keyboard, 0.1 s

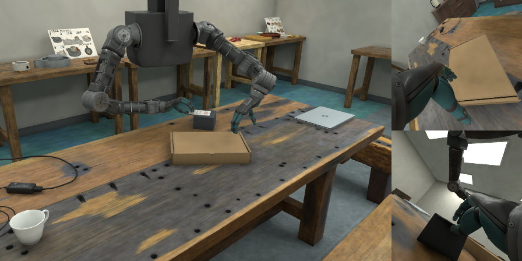R -8 631 1833, 86 50 -14, 49 -87 -7, 10, tips 15 34 125, 21 61 125, 4 57 126, -13 58 122. L 231 573 1480, 11 99 8, 88 -14 45, 96, tips 15 10 124, 21 -104 125, 5 -104 125, -12 -105 121. Base. Camera 711, 1 38 93, 100 -3 0

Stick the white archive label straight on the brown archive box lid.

R> middle 0 -3 0 ring 0 -3 0 L> x1
